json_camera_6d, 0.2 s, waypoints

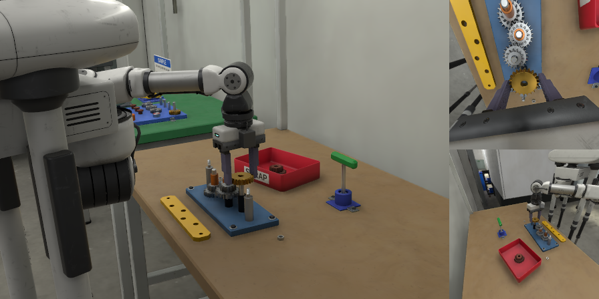R 37 59 1198, 5 95 30, 86 -19 47, 58. Base. Camera 1340, -5 -95 -30
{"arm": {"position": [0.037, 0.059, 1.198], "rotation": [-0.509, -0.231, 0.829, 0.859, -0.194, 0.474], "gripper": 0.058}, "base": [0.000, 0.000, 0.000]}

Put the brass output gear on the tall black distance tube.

{"arm": {"position": [0.038, 0.068, 1.201], "rotation": [-0.510, -0.230, 0.829, 0.859, -0.194, 0.474], "gripper": 0.047}, "base": [0.000, 0.000, 0.000]}
